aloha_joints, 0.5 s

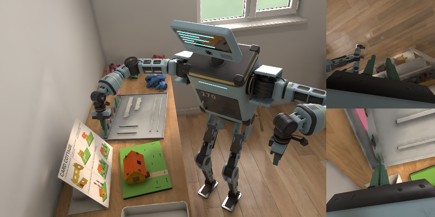R joints 125 71 -117 73 -74 64 -35, 527 -564 74, 17 12 -98, -54 84 1, 2. L joints 125 93 -97 132 -89 92 -51, 331 417 152, 0 0 -100, 100 0 0, 30. Torso joints 418. Base. Camera 1228 554 1036, -62 -54 -57, -60 79 -10
[2.179, 1.623, -1.694, 2.300, -1.554, 1.608, -0.894, 0.27, 2.186, 1.238, -2.047, 1.270, -1.289, 1.117, -0.618, 0.02, 0.418, 0.000, 0.000, 0.000]

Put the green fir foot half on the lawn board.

[2.179, 1.623, -1.694, 2.300, -1.554, 1.608, -0.894, 0.27, 2.195, 1.240, -2.041, 1.269, -1.290, 1.136, -0.636, 0.00, 0.418, 0.000, 0.000, 0.000]
